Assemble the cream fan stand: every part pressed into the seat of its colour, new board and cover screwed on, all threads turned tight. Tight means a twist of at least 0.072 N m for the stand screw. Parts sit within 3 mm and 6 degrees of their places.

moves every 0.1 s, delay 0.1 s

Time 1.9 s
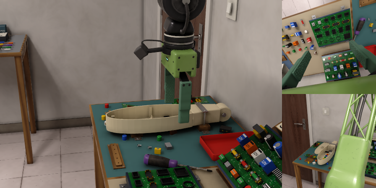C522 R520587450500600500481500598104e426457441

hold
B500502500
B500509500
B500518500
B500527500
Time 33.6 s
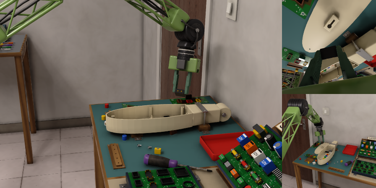C522 R535637600483592464590500457036e452522587

R463522537476500512500
R466521535478500510500
R475518527484500508500
R485516516490500505500
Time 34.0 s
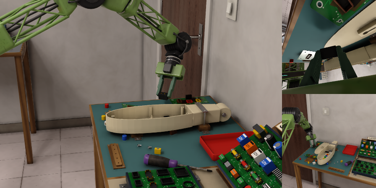C522 R522645614472575440590500457036e452536604

R493516506495500503500
R498516503
R500510501
R500504500
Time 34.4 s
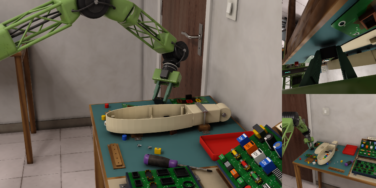C522 R520652617469569435590500457036e454546611

hold
hold
R500500500500500500514
hold
hold
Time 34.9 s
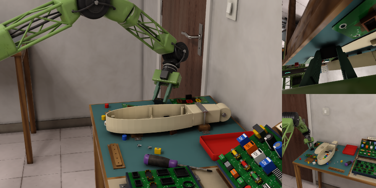C522 R519652617469569435590500457037e454546611

hold
R500499501
R502494505
R504489509
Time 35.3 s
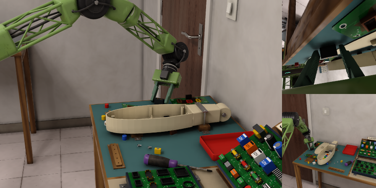C522 R519652617469569435590500457050e454546611

R505489509501499500500
R504490507502496500500
R503491502507487502500
R502493498513477505500
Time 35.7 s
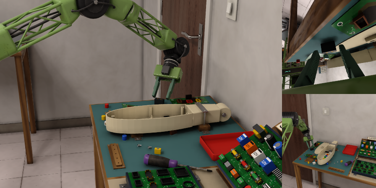C522 R521648620470570435591501459050e453545612

R502496496518470506500
R502500497520466507479
R501501497520464507500
R500502498520465507500
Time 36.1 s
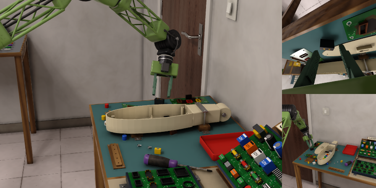C522 R522646619489583446599515503047e446528607

R499501499519468506500
R499501500517471506500
R499501500516473506500
R499501500515475505500
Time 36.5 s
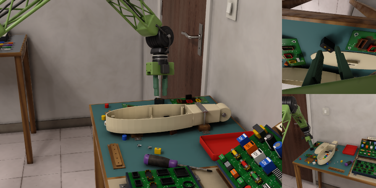C522 R522647619502595469583515554029e441513598

R498500500514477504500
R498500500513478505500
R497500501512479505500
R498500500510483503500
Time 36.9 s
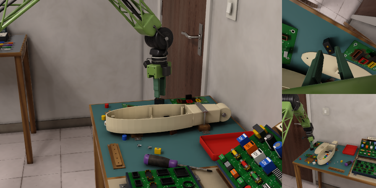C522 R521647619502600493554505584029e441507588

R499500500505491502500
hold
hold
hold
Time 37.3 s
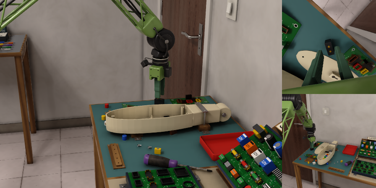C522 R521647619500600500543500590029e441506586

R500507501
R500513503
R501516503
R500512501500500500470
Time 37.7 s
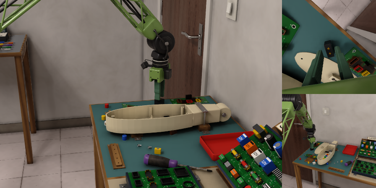C522 R521650619500600500543500590029e442508587

R500507500
hold
hold
hold
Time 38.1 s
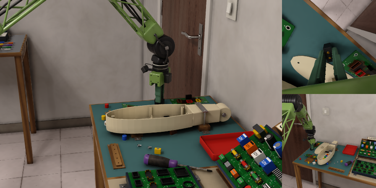C522 R521653620500600500543500590016e444510588

hold
R500499500
R500490500
R500481497500501500500
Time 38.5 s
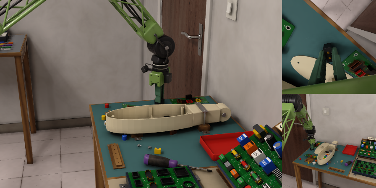C522 R521653620500600500543500590015e444510588

R501479487500507500500
R503481474500514500500
R505478460501521500500
R506473451500526500500
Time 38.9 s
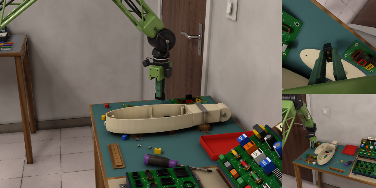C522 R521645614500600500553500585015e441505583

R506471445500529500500
R506474445500530500500
R506481444500530500500
R506490445499530501500
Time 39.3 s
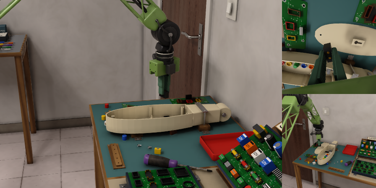C522 R524633591500600501584499555015e438495567

R505498455499524501500
R504504469500516500500
R502517485500509500500
R500528495
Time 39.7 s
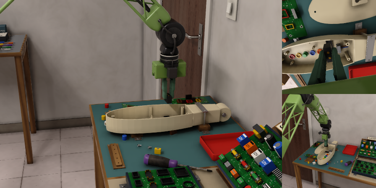C522 R526631571500600501598500522015e439493556

R500532500499500500500
R500527500
R500516500
hold
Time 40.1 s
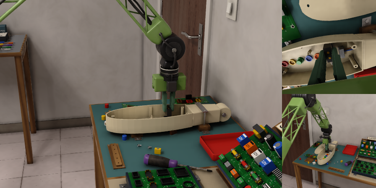C522 R526644570500600500598500519015e444500556

R500499500
hold
hold
hold
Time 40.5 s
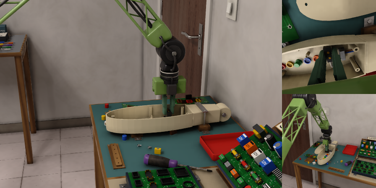C522 R526645570500600500598500519015e445501556

R500504501501500500500
R499509502502499500500
R499511501502499500500
R500513501
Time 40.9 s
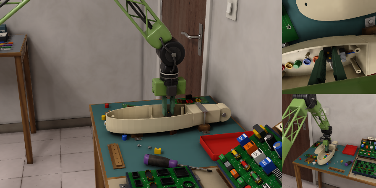C522 R526647570500600501598500519015e446501556

R500513501
hold
hold
hold
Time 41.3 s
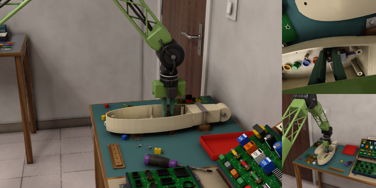C522 R526648570500600502598499520015e446502556

R500505501
R500501501500500500511
R500500501
hold
hold
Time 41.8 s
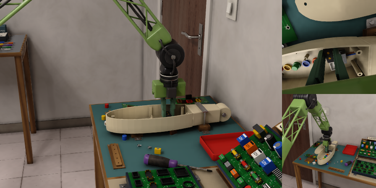C522 R526648570500600502598500520026e446502556

hold
hold
R500499500
R500493500
R499486500
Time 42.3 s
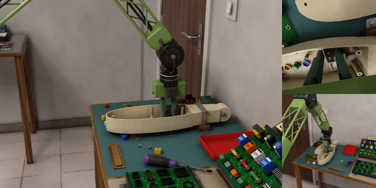C522 R526647570500600502598500520026e446501556

R496483500
R490484500500499500500
R476485501500497500500
R462485502500496500496
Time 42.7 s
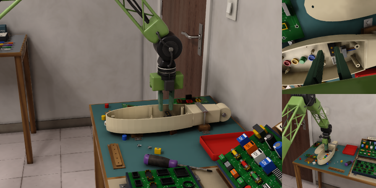C522 R520640570500600502598499522026e440494555

R450489503499495500500
R445495504499494500500
R443499504499493501500
R445500503499494501500
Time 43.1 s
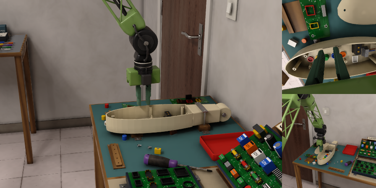C522 R500637572501600501596499529022e430485557

R456501502499495500500
R469503502500496500500
R483514501500498501500
R494525500
